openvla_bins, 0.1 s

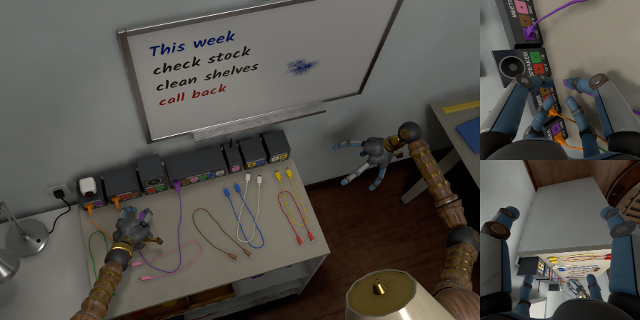R 461 29 1891, -53 45 72, -51 51 -70, 195, tips 0 -110 179, 109 0 179, 0 109 179, -109 0 179. L -385 218 1797, 6 -40 91, 63 73 27, 42, tips 0 31 179, 31 0 179, 0 -31 179, -31 0 179. Base. Camera 1755, 4 -47 -88

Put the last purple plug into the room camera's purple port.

128 128 128 128 128 128 255 128 128 128 128 128 128 128 128 128 128 128 128 128 127 135 128 128 128 54 128 128 128 128 128 128 128 128 128 128 128 128 128 128 128
